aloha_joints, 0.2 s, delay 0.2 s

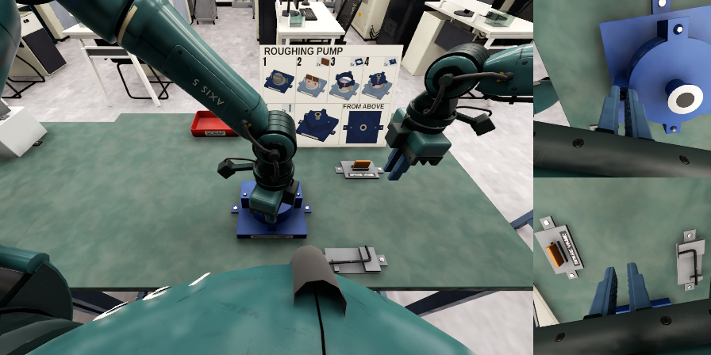R joints 118 40 -124 102 -72 71 -47, 465 -200 145, 0 0 -100, -99 -17 0, 14. L joints 124 8 -135 115 -66 44 162, 354 44 79, -1 0 -100, 98 -20 -1, 8. Torso joints 422. Base. Head 10 49. Camera 106 13 487, 65 11 -75, 17 -99 0
[2.156, 0.132, -2.352, 2.005, -1.154, 0.775, 2.820, 0.08, 2.057, 0.695, -2.171, 1.774, -1.251, 1.244, -0.825, 0.13, 0.422, 0.000, 0.000, 0.000, 0.170, 0.852]

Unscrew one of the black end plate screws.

[2.117, 0.173, -2.311, 2.006, -1.211, 0.826, 2.484, 0.20, 2.057, 0.695, -2.171, 1.774, -1.251, 1.244, -0.825, 0.13, 0.422, 0.000, 0.000, 0.000, 0.170, 0.851]
